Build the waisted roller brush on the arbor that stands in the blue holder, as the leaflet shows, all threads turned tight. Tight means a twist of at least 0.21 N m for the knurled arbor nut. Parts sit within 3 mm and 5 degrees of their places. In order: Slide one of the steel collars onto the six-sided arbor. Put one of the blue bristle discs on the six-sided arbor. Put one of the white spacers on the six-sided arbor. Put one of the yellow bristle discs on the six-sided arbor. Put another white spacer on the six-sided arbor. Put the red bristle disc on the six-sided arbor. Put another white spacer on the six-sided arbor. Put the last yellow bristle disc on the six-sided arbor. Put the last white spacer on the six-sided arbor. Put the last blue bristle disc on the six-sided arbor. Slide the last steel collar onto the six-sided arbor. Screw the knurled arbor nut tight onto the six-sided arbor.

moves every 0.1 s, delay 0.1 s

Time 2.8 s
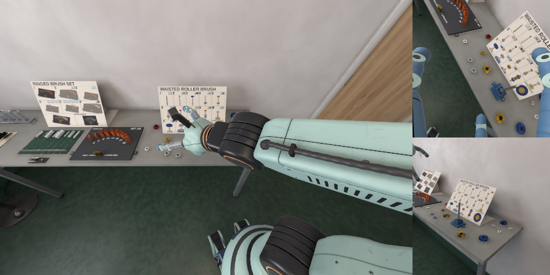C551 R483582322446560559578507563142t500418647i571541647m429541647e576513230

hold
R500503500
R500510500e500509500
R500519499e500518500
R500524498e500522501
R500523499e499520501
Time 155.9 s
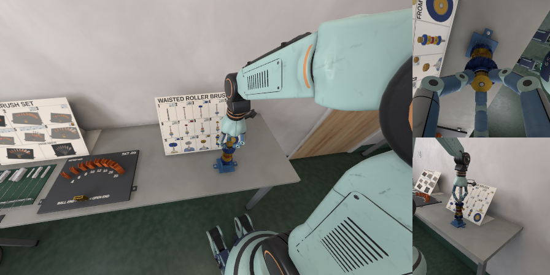C551 R525613337500600500499500400024t500481647i518510647m482510647e544509263

R500500500500543500500
R500500500500553500500t500510495i486493493m512492494
R500500500500555500500t500511495i484493492m513491493
R500500500500555499500t500513494i482492491m514490492
R500500500500553499500i482492490m515489491
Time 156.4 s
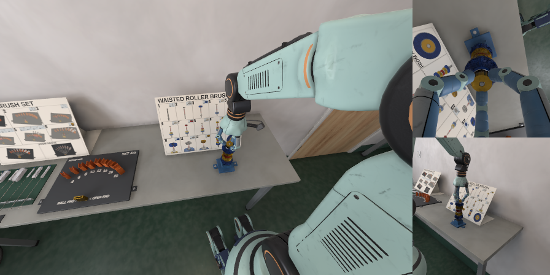C551 R525613337500600500425500434024t500481646i518509647m483511646e544509263

R499499501501554500500
R499499501501554500500
R500500500500554500500
R500499500500555500500
R500499500500554500500
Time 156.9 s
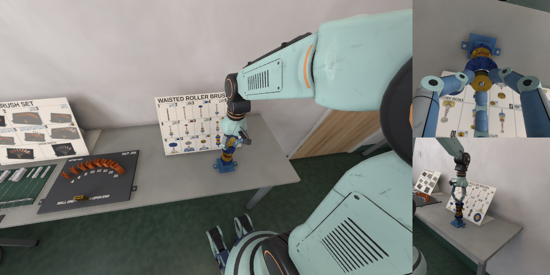C551 R525613337500600500404500529023t500481646i518509647m483510646e544509263

R500499500500555499500
R500499500500554499500
R500499501500554500500
R500499501501554500500
R500499500501554500500
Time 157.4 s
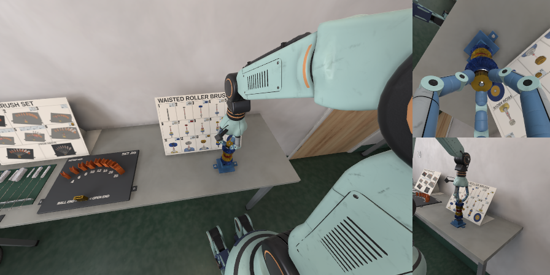C551 R525613337500600500476500597023t500481646i518509647m483510646e544509263

R500499500500555500500
R500499500500555500500t500510496i486494494m511492494
R500499500501555499500t500503498i495498498m504497498
R500499500501546499500t500499500i501501500m499500500
R500499500500509500500t500497500i502502500m497501500
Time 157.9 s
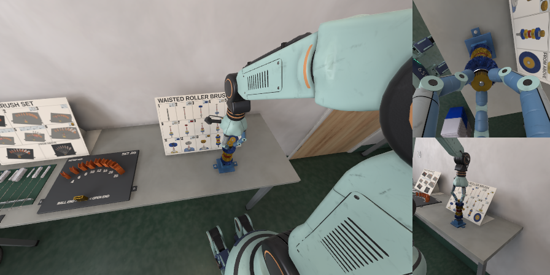C551 R525613337500600500570499572025t500480647i519509647m483511646e544509263

R500500500500469501500t500496500i503503500m496501500
R500500500500450501500m497501500
R500500500499446500500i502502500
R500500500499446500500t500499500
R500500500500446500500
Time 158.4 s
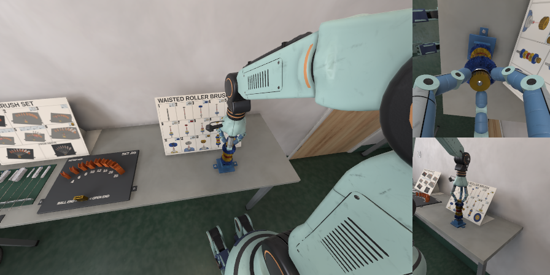C551 R525613337500600500513500599033t500475647i522512647m479513647e544509263

R500500500500447500500
R500500500500446500500
R500500500500446501500
R500500500499449500500t500505500i495497500m504497500
R500501500499464500500
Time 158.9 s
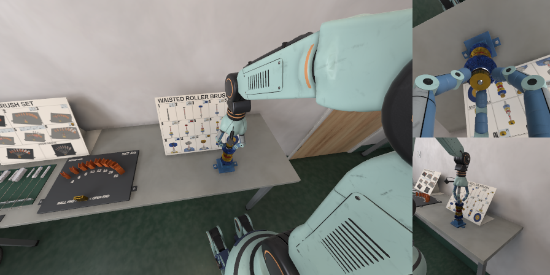C551 R525613337500600500423500564034t500475647i522512647m478513647e544509262

R500501501500479500500t500505500i495497500m505497500
Rt500501500i499500500m505497500
R500501500500498500500t500505498i493496497m506497497
Rt500510495i487492493m512493493
hold
